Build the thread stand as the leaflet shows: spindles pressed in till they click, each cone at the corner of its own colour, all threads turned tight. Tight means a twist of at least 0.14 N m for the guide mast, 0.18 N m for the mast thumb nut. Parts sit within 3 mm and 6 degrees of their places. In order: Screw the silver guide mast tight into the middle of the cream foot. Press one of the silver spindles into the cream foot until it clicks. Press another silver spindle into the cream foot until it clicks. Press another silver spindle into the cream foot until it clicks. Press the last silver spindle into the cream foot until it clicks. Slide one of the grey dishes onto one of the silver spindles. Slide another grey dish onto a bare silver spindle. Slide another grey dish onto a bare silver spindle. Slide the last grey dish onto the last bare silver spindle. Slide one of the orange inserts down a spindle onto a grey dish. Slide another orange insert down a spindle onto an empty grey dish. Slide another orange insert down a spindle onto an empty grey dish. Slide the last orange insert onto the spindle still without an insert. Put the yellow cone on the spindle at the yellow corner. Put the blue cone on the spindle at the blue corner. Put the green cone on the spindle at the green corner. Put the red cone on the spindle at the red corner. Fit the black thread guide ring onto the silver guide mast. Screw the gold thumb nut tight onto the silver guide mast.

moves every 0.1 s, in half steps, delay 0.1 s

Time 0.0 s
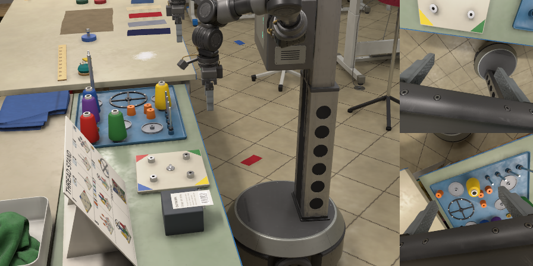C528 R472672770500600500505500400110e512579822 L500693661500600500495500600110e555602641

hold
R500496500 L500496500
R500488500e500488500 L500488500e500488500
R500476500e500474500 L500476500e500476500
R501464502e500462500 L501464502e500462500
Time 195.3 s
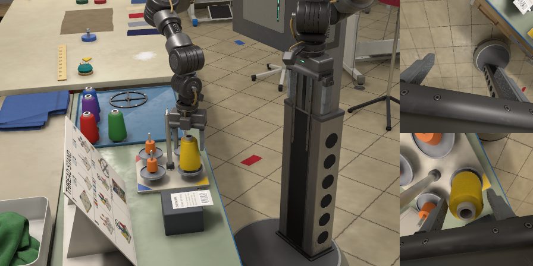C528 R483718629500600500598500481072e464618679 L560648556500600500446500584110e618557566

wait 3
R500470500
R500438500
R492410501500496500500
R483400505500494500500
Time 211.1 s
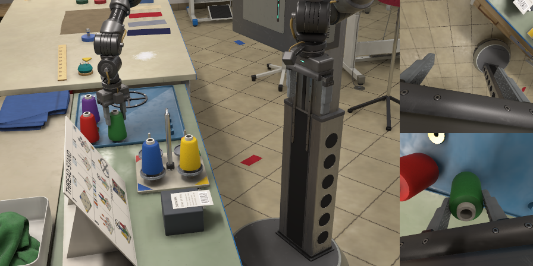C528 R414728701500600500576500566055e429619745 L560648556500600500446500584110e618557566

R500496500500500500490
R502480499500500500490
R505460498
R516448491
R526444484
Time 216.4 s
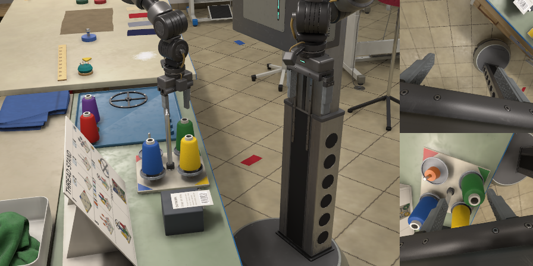C528 R471701663500600500577500563072e440606706 L560648556500600500446500584110e617556566

R399504544
R396512546
R396516548
R398518547
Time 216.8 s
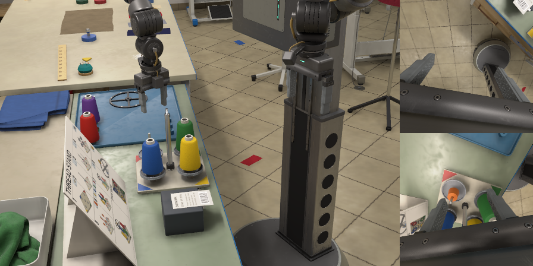C528 R451702672500600500577500564072e434604720 L560648556500600500446500584110e617556566

R396518546
R396518546e487502549
R397518543e489500540
R395518544
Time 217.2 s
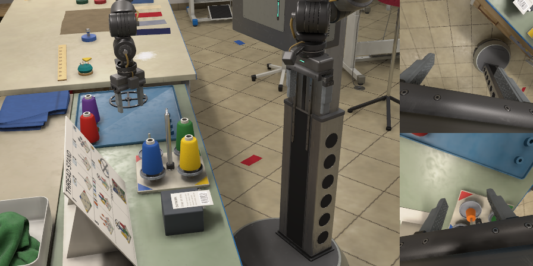C528 R429706681500600500577500564072e431605732 L560648556500600500446500584110e617556566

R397518543500498500500
R393516545
R397514543
R402514541
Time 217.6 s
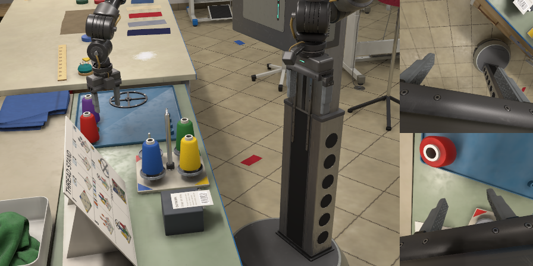C528 R410709689501600500576499565072e430607737 L560648556500600500446500584110e617556566

R411512535
R431508526
R453504516
R476504510
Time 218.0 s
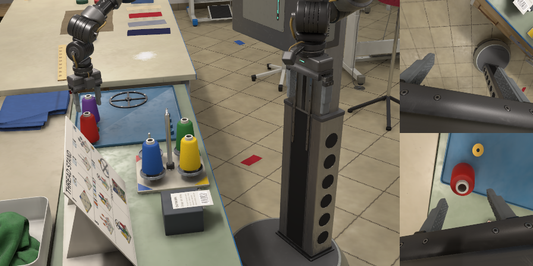C528 R391712697501600500576499565072e430612735 L560648556500600500446500584110e617556566

hold
hold
hold
R500522500
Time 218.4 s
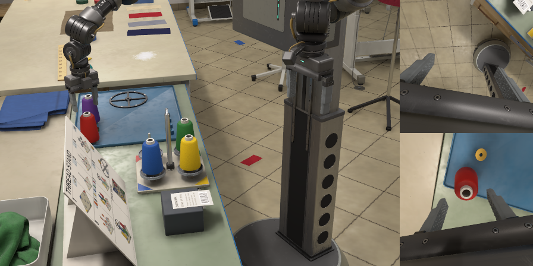C528 R389712698500600500576500565072e430613734 L560648556500600500446500584110e617556566

R500548500
R502562499
R500558500
R500546500
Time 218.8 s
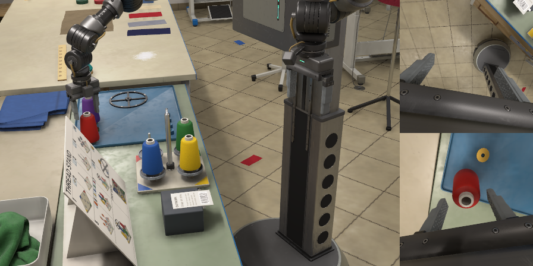C528 R389721698501600500576499565072e432619731 L560648556500600500446500584110e617556566

R501536502
R500522500
R500512500
hold
